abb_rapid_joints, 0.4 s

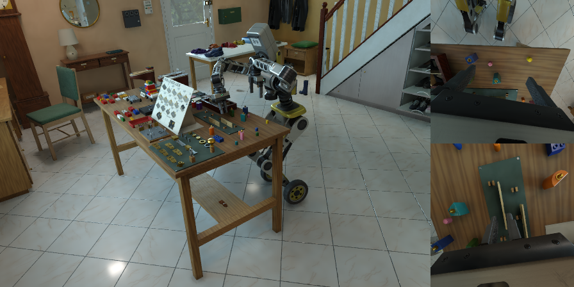R joints 112 -7 -108 60 -50 71 -42, 462 140 890, -5 28 -96, 98 21 1, 20. L joints 132 52 -90 134 -48 95 -95, 240 161 971, 0 0 -100, 0 100 0, 110. Torso joints 254. Base. Camera 1158 1874 1609, -30 -84 -45, -92 37 -8
T_ROB_R: MoveAbsJ [111.9,-7.4,-108.2,60.1,-49.8,71.1,-42.4], vmax, fine, tool0;
T_ROB_R: g_MoveTo 19.7;
T_ROB_L: MoveAbsJ [131.9,51.7,-89.7,134.4,-48.2,95.0,-95.3], vmax, fine, tool0;
T_ROB_L: g_MoveTo 110.0;
Set_torso [253.5];
Set_base [0.0,0.0,0.0];

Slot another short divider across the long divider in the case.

T_ROB_R: MoveAbsJ [111.6,-8.5,-108.3,58.4,-49.5,70.5,-40.1], vmax, fine, tool0;
T_ROB_L: MoveAbsJ [131.9,51.8,-89.7,134.4,-48.2,95.0,-95.3], vmax, fine, tool0;
Set_base [-0.1,0.0,0.0];
